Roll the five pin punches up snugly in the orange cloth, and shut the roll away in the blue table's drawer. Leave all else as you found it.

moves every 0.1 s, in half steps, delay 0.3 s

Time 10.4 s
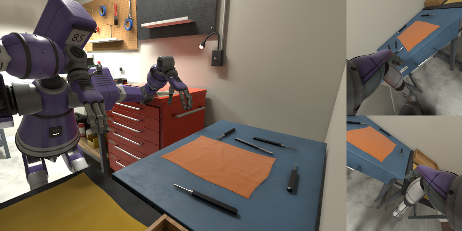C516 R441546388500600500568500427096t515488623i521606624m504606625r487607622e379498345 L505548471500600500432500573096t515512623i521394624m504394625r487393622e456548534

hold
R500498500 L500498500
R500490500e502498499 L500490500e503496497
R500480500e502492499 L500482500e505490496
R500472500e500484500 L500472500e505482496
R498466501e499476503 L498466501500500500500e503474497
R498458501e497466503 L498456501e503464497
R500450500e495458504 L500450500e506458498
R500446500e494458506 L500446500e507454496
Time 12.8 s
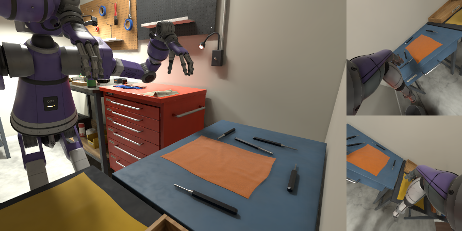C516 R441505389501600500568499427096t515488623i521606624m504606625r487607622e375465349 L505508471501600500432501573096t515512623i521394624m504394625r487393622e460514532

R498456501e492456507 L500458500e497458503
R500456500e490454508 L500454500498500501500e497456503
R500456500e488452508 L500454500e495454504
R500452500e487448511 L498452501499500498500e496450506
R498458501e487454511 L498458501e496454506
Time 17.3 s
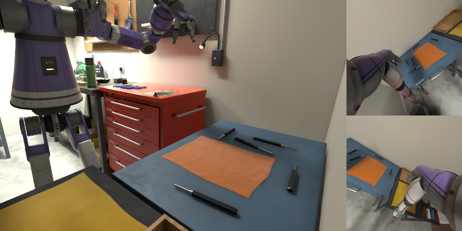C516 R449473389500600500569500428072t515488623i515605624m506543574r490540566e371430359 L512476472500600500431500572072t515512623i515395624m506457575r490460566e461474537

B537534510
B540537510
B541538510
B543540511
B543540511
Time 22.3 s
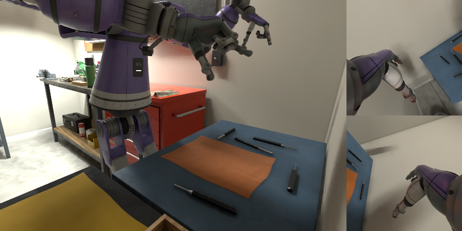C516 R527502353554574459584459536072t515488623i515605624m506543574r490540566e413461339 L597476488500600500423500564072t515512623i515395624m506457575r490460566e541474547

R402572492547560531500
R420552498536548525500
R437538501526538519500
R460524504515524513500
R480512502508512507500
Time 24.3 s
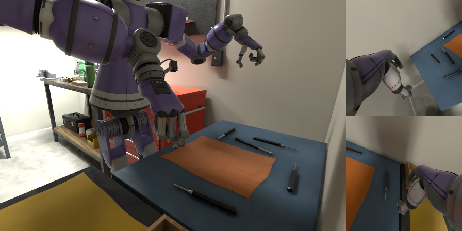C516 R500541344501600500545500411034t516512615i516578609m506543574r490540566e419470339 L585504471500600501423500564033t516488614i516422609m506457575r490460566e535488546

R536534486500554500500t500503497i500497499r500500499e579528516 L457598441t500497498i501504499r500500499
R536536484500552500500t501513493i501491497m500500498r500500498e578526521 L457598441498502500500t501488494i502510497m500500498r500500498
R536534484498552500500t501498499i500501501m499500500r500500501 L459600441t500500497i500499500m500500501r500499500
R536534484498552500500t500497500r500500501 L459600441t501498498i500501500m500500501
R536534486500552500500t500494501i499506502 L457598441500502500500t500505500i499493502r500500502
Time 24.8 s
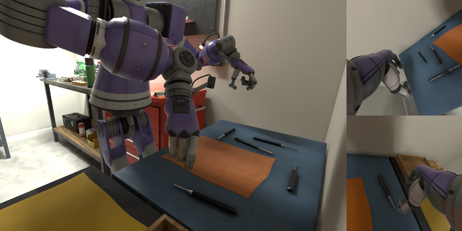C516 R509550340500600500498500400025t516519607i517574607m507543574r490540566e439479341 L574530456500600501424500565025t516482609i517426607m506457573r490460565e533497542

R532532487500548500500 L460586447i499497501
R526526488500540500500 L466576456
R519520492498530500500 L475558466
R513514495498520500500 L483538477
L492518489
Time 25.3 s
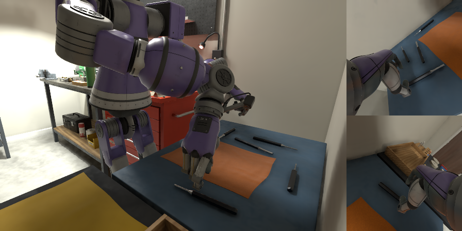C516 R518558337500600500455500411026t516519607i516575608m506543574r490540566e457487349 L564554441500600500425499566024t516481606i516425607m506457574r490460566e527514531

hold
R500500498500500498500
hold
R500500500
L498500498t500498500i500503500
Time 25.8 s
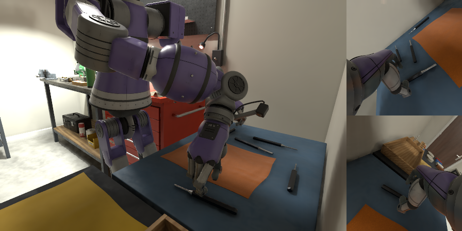C516 R520561336500600500445499417026t516519607i516575608m506543574r490540566e464489353 L561561437500600500425500566025t516481607i516425607m506457574r490460566e523520526

L487500486500502500500t501495500i501505500
L474498473
L469498468500504500500i500505500
L472500471t500499500i500503500
L485500485t500498500
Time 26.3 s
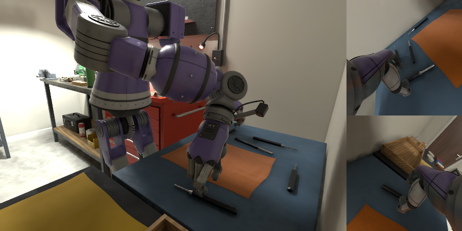C516 R520561336500600499444500417026t516519607i516575608m506543574r490540566e463489353 L559561436500600500426500567020t517478607i517429607m506457574r490460566e522520525

Lt499501500
Lt500497499i501505499m500500499r500500498
L500500500t500499500i500501500m500500501r500500499
L500502500t500496499i500503499m501500500
L498514500500498500500t500499500i499498500m500500501r500500501
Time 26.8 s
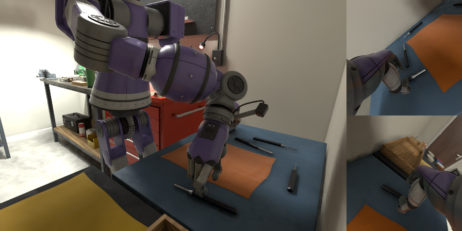C516 R520561336500600499444500417026t516519607i516575608m506543574r490540566e463489353 L554561431500600500427500568016t517476607i517432607m506457574r490460566e521524521

L498526502500494500500
L498534502500494500500t500501501
L498532502500494498500i500499501
L498528502
L498522502
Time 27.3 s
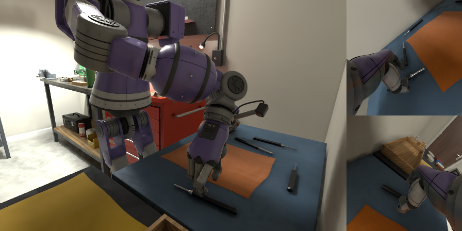C516 R520561336500600500444500417026t516519607i516575608m506543574r490540566e463489353 L554564431500600500425500566013t517473606i517433607m506457574r490460566e519524521

L500512500
hold
hold
hold
L500504500
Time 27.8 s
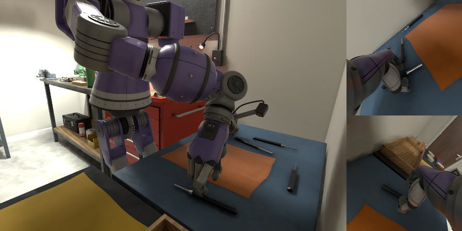C516 R520561336500600500444500417026t516519607i516575608m506543574r490540566e463489353 L554570432500600500424500565014t517473607i517432608m506457574r490460566e516526521

L500508500
L500512500
L500512500
L500512500
L500510500
L498500500
hold
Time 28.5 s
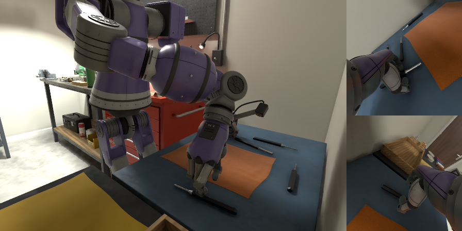C516 R520561336500600500444500417026t516519607i516575608m506543574r490540566e463489353 L554572432501600500424501565014t517473607i517432608m506457574r490460566e516526521

L500500500
hold
hold
hold
Lt501495500i500504500
Li500505500
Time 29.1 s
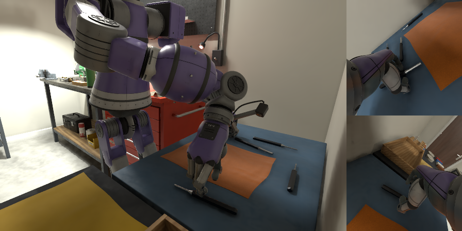C516 R520561336500600500444500417026t516519607i516575608m506543574r490540566e463489353 L554572432500600500424500565014t517473607i517433608m506457574r490460566e516526521

Li500505500
Li501505500
Lt500499500i501505500
Lt500498500i501505500
Lt499497500i500505500
Lt500499500i500501500
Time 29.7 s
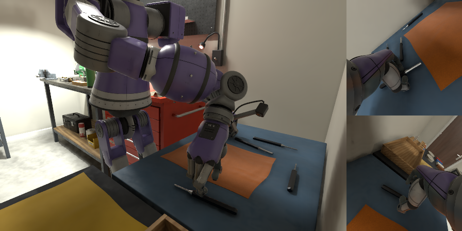C516 R520561336500600500444500417026t516519607i516575608m506543574r490540566e463489353 L554572432500600500424500565006t518469607i518438608m506457574r490460566e516526521

Lt500498498i500503498m500500499r500500499
Lt501495496i501506496m500500497r500500497
Lt501492495i502509495
Lm500500497r500500497
Lt501491496i502509496m500500497r500500497
Lm500500497
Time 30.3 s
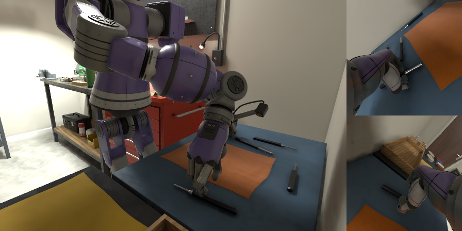C516 R520561336500600500444500417026t516519607i516575608m506543574r490540566e463489353 L554572432500600500424500565002t518466606i518442607m506457572r490460564e516526521

Lt501492497m500500497r500500497
L500500500m500500497
Lm500500497r500499497
hold
Lt501494498i500507497m500499497r500499498
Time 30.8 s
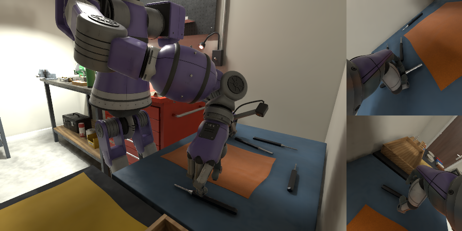C516 R520561336500600499444500417026t516519607i516575608m506543574r490540566e463489353 L554572432500600500424500564001t518466606i520443608m506457568r490460560e516526521

L500498500t500497499i499504499m500499499r500499499
L500492500m500499501r500500501
L500480500m500500503r500500503
L500464500i501504497
L497454495t501495498i501506497
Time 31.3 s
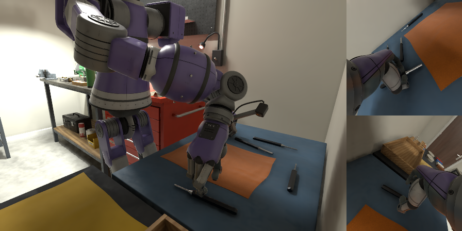C516 R520561336500600500444500417026t516519607i516575608m506543574r490540566e463489353 L554571432500600500424500565001t518466606i519443608m506456564r490458557e516526521

L488450480500500502500t501494497i502507496
L471458457503500504500t501493497r500500499
L451478431503500504500t500492497i501508496m500500499
L437494411505498505500i501509495r500500498
L428502399505498505500t501491496m500500498
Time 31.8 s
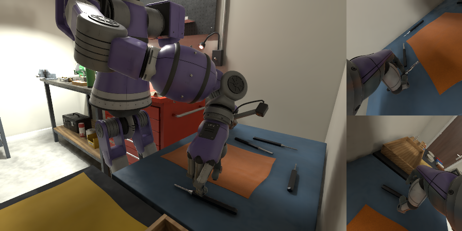C516 R520561336500600499444500417026t516519607i516575608m506543574r490540566e463489353 L552561429500600500423500564002t518466607i519443609m506456567r490458560e518526519

L425502395505498505500
L426502399503498505500t501490495i502510494m500499498r500499498e484510393
L434506409503498505500e502498410
L451516431e499494435
L468528456502500502500
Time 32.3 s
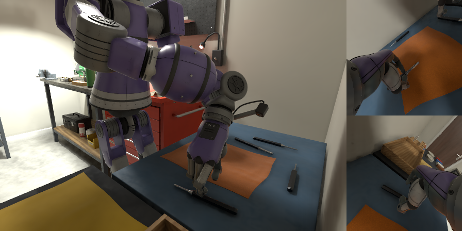C516 R520561336500600499444500417026t516519607i516575608m506543574r490540566e463489353 L535560405495600504423494563001t518466607i519443609m506456565r490458558e513534494

L483536479
L492538493
L500532500
L500520502
L500510502
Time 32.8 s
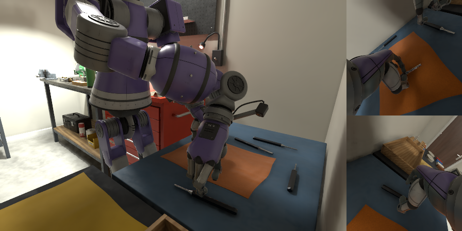C516 R520561336500600500444500417026t516519607i516575608m506543574r490540566e463489353 L525567392493600506422491562001t518465607i521444609m506455564r490457556e511533478

Lt502490495i499510493m500500499
hold
hold
R502520500500498500500t501504500i501495500 Lt501494497i502506496
R504538499t501505500 L500496500t500499499i501501500
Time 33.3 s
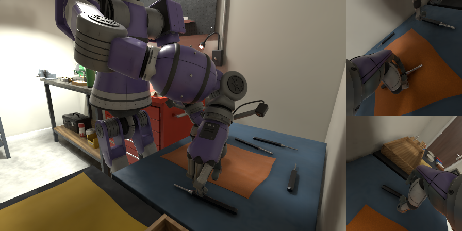C516 R520561336500600500444500417026t516519607i516575608m506543574r490540566e463489353 L525570392493600506422491562001t518466607i519444609m506455563r490457556e510534480

R504546501500498500500i501495500 L500490500t499500500i500499501
R504538501500498500500i500495500 L500480500t499501499i500498500
R500532500i500495500 L500464500t499502500i500497500
R500526500t500502500i500495500 L505452503t500503500
R500516500t500503500i501495500 L523448522500502500500t500507500i499492499m500501505r500501504e533492512
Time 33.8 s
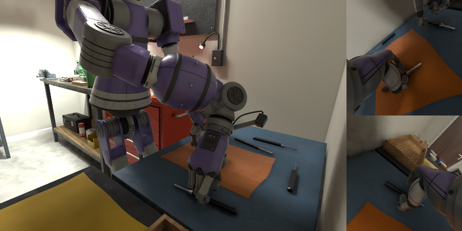C516 R521568336500600500445500416019t517523607i517570608m506543574r490540566e465492355 L525569392493600506422491562003t518467607i519443609m506455563r490457556e510534480

Rt500504500i500495500 L542452544498506498500t499510499i498487499m500502507r500502506e553488538
Rt500504499i500495500 L566454570498508498500t497512500i497486499m500502508r500502507e559484567
Rt500504500i500495500 L579456584497510496500t499508500m500500506r500501505e554480585
Rt501504500i501495500 L584458591497510496500r500500504e553472595
Rt501504500i501495500 L587458594497512496500m500499502r500500502
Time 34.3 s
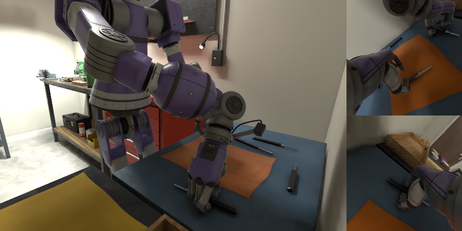C516 R521572335500600500446500416011t517527607i518563608m506543574r490540566e466495358 L531557398494600505424493565017t517476606i518431608m506457569r490459561e516532482

Rt500504500 L587458592497512496500
Rt500499500 L587456592497510496500m500500501
R500502500t500502498i500497498r500500499 L579462584498508498500
Rt501506497i501494497m501500497r500500497 L570464573498508498500
Rt501509496i501492496 L550474553498506498500
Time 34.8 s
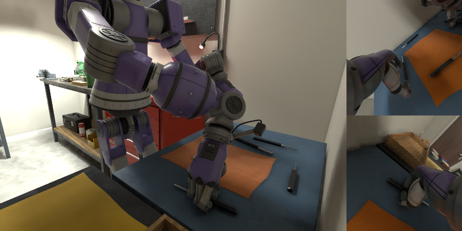C516 R521572335500600499446500416004t517532607i519558608m506543574r490540566e466495357 L553546422498600502431497572026t517482607i516425608m506456573r490460566e529524507

Rm500500497r500500497 L534482536500504498500
Rt501508497i502491496m500500497r500500497 L518494519
Rm500500497
Rm500500497r500500497 L500500500500500500500
Rt500508496m500500497
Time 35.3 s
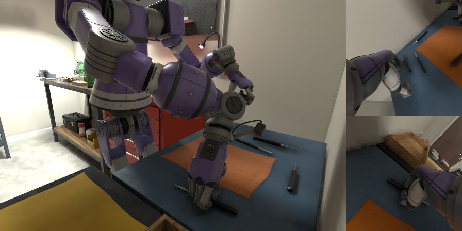C516 R521572336500600500446500416002t518534606i519557607m506543571r490540562e466495357 L567539437500600500435499576026t517482607i516425608m506456574r490460566e535512525

R500500500m500500497r500501497
R500494500
R500482498m500501497r500501498
R500466498
R500452502500498500500 L500500500
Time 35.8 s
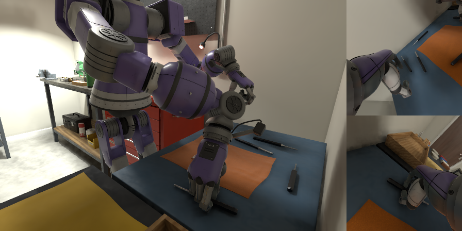C516 R521572336500600500446500416001t518534606i520557608m506543566r490541558e465495357 L567539437500600500435499576026t517482607i516425608m506456574r490460566e535512525

R503448516502488498500i500491494m500501499r500501499e487472478
R507454531505478497500e483472475
R509472551509464496500e479482480
R510492567512452498500e479494486
R512500575512446498500e481496490
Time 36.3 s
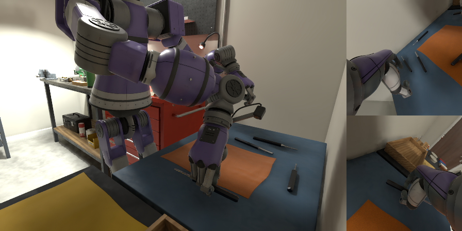C516 R522562338501600500451501413002t517534606i519557608m506545563r490542556e463491354 L567539437500600500435499576026t517482607i516425608m506456574r490460566e535512525

R512502579514444497500e486498493
R514502577514444499500e491496494
R516500578515442501500e497496496
R514502579515444503500e502498500
R515500581515444503500e506496501
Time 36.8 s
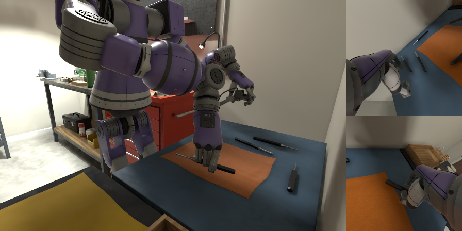C516 R524560356501599511493511401002t518534606i518556608m506545563r490542556e458488350 L567539437500600500435499576026t517482607i516425608m506456574r490460566e535512525

R516500578515444503500e513496503
R516502578513444505500e518496508
R516500576514446507500e523498512
R518500576512448508500e528498515
R513512565509454506500e526504517
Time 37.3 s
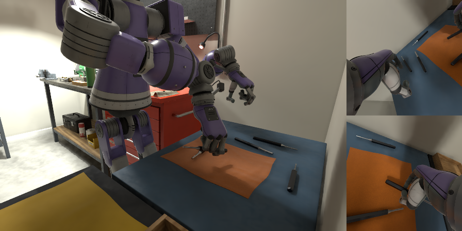C516 R528560377490597521541524412002t518534606i518556608m506545563r490542556e460487350 L567539437499600500435499576026t517482607i516425608m506456574r490460566e535512525

R511520551507464505500e522506516
R506532527505480503500
R500540510
R500536500
R500524498
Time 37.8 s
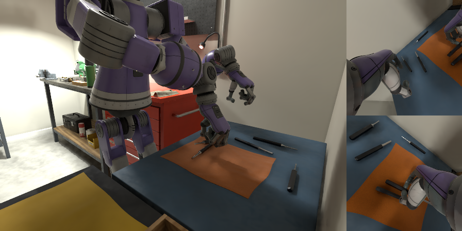C516 R531563393475594522570533437002t518534606i518556608m506545563r490542556e466487354 L567539437500600500435499576026t517482607i516425608m506456574r490460566e535512525

R500514500
hold
hold
Rt501509496i502490495r500501500
L500502500500498500500
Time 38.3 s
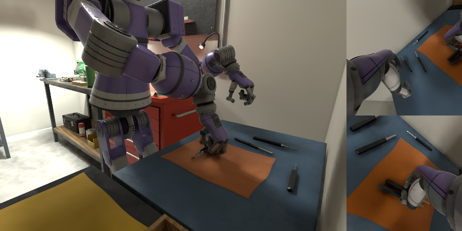C516 R531570394475594522571534438002t517534606i518556608m506545563r490542556e467492356 L567539437500600500435499576026t517482607i516425608m506456574r490460566e535512525

Rt501503499i501497497m500499503r500500502 L501506494500490500500
R500496500t500493500i499509499m500498507r500499505 L501510487500482500500
R500490500t499486500i498518499m500499507r500497509 L502516479500470500500
R500480498t499485501i498519500m500500506 L503522473500458500500
R500466498i498511500m500500506r500499505 L502528469500450500500
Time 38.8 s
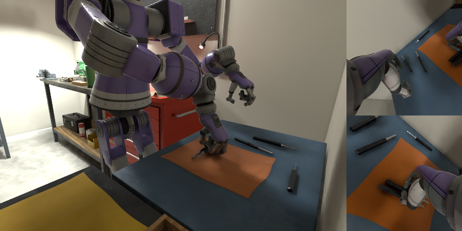C516 R531570394475594522570534438002t517534606i519557608m506544564r490543557e467492356 L567540436499600500432499573026t517482607i516425608m506456574r490460566e534513525

R495454495t500496500r500500502 L503528465500446498500
R479448480497498496500 L503528465502444498500
R458450458492494493500e450462457 L502530463502444500500
R435456432490492490500e419458445 L501530463502444500500
R421458416489492486500e392458443 L501530463502444498500
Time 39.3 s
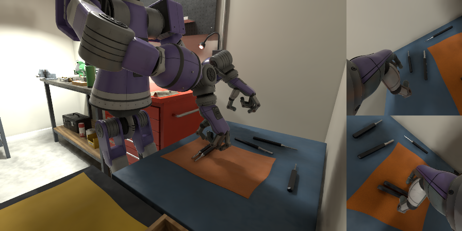C516 R530562393475594522571533438026t516519607i516576607m506543574r490540566e466489354 L568546429499600500408499540026t517482607i516425608m506456574r490460566e530523510

R414458410489492484500e371460449 L502528463500444498500
R411456408489492484500e361458461 L503528465500444498500
R414458410487492484500e356458477 L503528465502444500500
R414462412489492486500 L503530467502446500500
R421462416489492486500 L503524467500450498500
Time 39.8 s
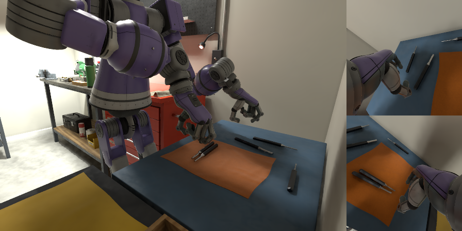C516 R512550373486598511578518440026t517518607i516576607m506543575r490540566e443479342 L569554419499600500400499490026t517482607i516425608m506456574r490460566e524529488

R427468425491492488500 L501524473500456500500
R446476446494494491500 L500518480500468500500
R466484464494496493500 L501512487500478500500
R484492483
hold
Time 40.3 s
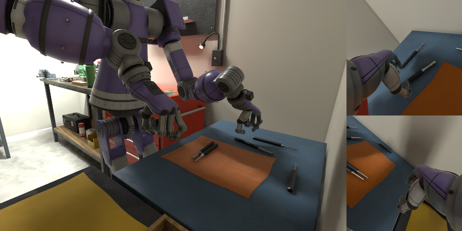C516 R492541352498600501583502445026t516518607i516576607m506543575r490540566e407469341 L569560411499600500414499449026t517482607i516425608m506456574r490460566e519528468

R500500500 L500500500
hold
L500504500t500497500i500503500
L502520502500502500500t500495500i501505500
L503536504500504500500i501505500
L503540504i501505500e500504512
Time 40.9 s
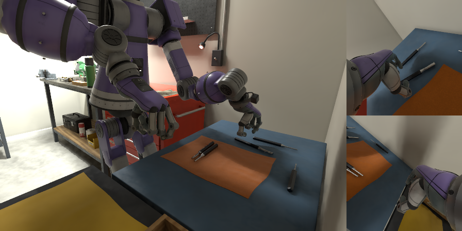C516 R489539349500600499584499446026t516518607i516576607m506543575r490540566e399467343 L570561410499600500418499443026t517482607i516425608m506456574r490460566e518527463

L500536502i500505500
L500530502t500499500i500505500
L500524500t500497500i500505500
L500514500t501496500i501505500
Lt501496500i501505500
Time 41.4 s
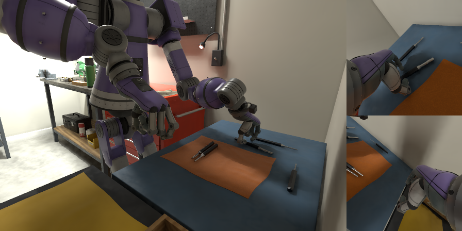C516 R489539349500600499584499446026t516518607i516576607m506543575r490540566e399467343 L570570411499600500417499444017t517477607i517433608m506456574r490460566e518528465

Lt501496500i501505501
Lt500496500i500505501
Lt500496500i500505500
Lt500496500i500505500
Lt500502500i501505500
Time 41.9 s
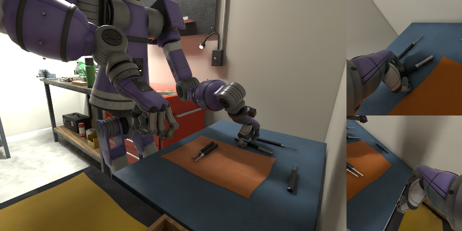C516 R489539349500600499584499446026t516518607i516576607m506543575r490540566e399467343 L570572411500600500417500444008t518471607i519440608m506456574r490460566e517528465

Lt500499499i500502499
Lt501495497i501505497m500500498r500500498
Lt501490495i501507495m500500497r500500497
Lt501491496m500500497
Lt501491496i502509496m500500497r500500497
Lm500500497r500500497
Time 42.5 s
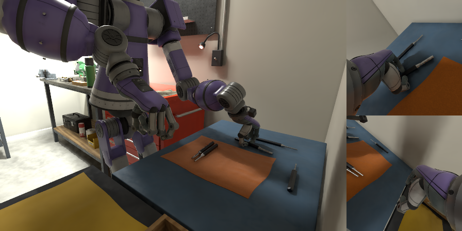C516 R489539349500600499584499446026t516518607i516576607m506543575r490540566e399467343 L570572411500600500417500444003t518468606i519444607m506456573r490459564e517528465

Lm500500497
Lm500500497r500500497
hold
L500502500m500500497r500499497
L500496500
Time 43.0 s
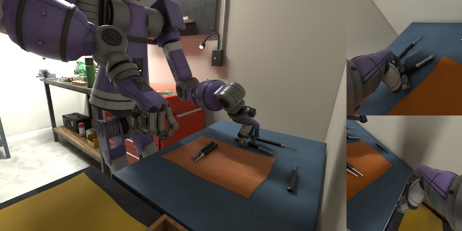C516 R489539349500600499584499446026t516518607i516576607m506543575r490540566e399467343 L570572411500600500417500444001t518466606i520443608m506456568r490459560e517528465

L500486500i501510495m500500497
L500470500t500493496m500499498r500499499
L500458498500502500500
L493450495500508502500
L486450493499518504500
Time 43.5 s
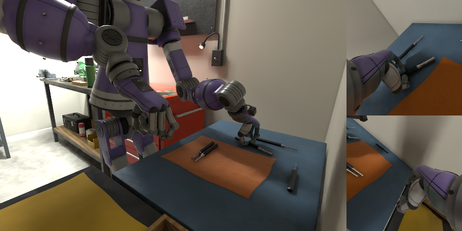C516 R489539349500600499584499446026t516518607i516576607m506543575r490540566e399467343 L570570411499600500417499444001t518466606i520444608m506456564r490458557e517528465

L472466485495530507500
L461486480494542511500
L454500477497548513500
L454500473497552513500e503506524
L454502473497552515500
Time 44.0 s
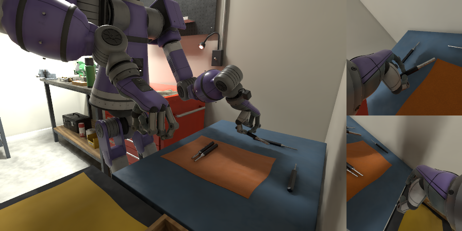C516 R489539349500600499584499446026t516518607i516576607m506543575r490540566e399467343 L566560408496600498409495458001t518466606i521444608m506455563r490458556e518528467

L454502473497552515500
L451500471499552515500e511498512
L451500471501554516500e531490512
L453498471503552516500e547480509
L454500473503550516500e552474504
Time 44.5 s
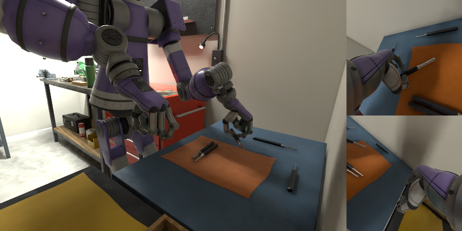C516 R489539349500600499584499446026t516518607i516576607m506543575r490540566e399467343 L553560402483599501402483503001t518466606i521444608m506455563r490458556e518530472

L453500471503550516500e546472495
L456504474505548513500e526480486
L463512477504540511500t501493497i500510494r500499500e509490484
L472522481504530507500
L486534491503516505500
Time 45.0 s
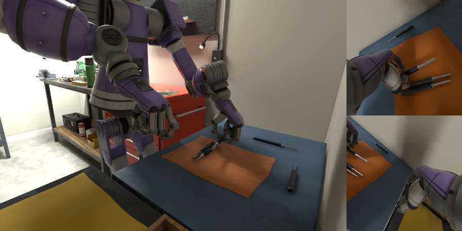C516 R489539349500600499584499446026t516518607i516576607m506543575r490540566e399467343 L540560395474595515416470545001t518466606i521444608m506455563r490458556e528525473

L497536496
L500534500
L500524502
L500512500
L500504500
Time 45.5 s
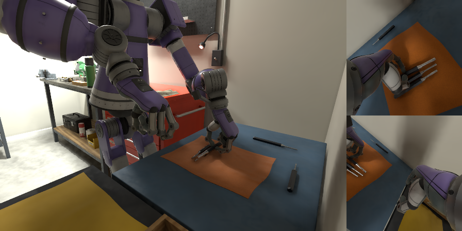C516 R489539349500600499584499446026t516518607i516576607m506543575r490540566e399467343 L535567392473594522427465559001t519466606i521444608m506455563r490457556e528524471

L500500500t500490495i500511494
hold
R502500500
R519504502 Lt500496497i495505496m500500502r500501502
R540510504500502500500 L500498500t499506500i493492499m500501507r500501505
